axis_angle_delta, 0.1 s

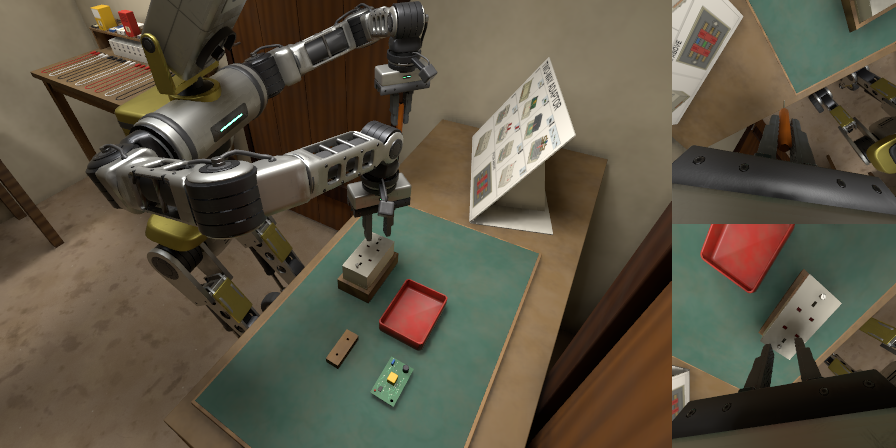R 441 -19 118, 0 0 -100, -76 -65 0, 30. L 399 240 236, 0 1 -100, -79 -62 -1, 15. Base. Camera 618 -555 668, -33 65 -68, 91 41 -5

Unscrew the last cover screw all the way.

right position: 0.1 0.6 0.0; rotation: 0.00 0.00 -1.00 27.0
left position: 0.0 0.0 0.0; gripper: 0.0
base: 0.0 0.0 0.0
